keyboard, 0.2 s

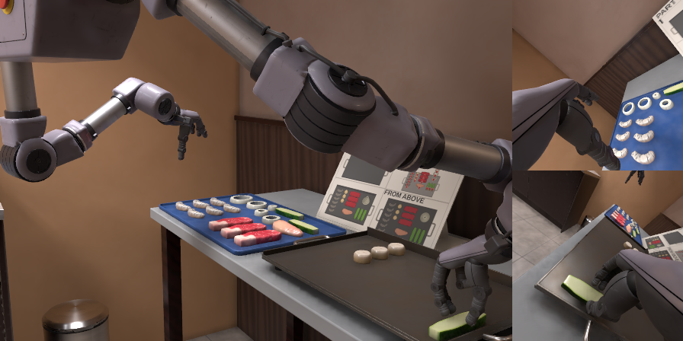R 321 355 741, 0 100 0, -52 1 86, 27, tips 15 26 124, 22 67 125, 5 68 125, -12 43 55, -28 40 51. L -182 173 1411, 5 88 48, -40 45 -79, 96, tips 15 12 123, 26 -105 124, 5 -106 125, -16 -106 122, -40 -102 103. Base. Camera 1261, 0 17 98, 100 0 0

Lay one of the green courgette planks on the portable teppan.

R> r23 z3 thumb 0 -1 0 index 0 1 0 ring 0 -1 4 little 0 -1 3
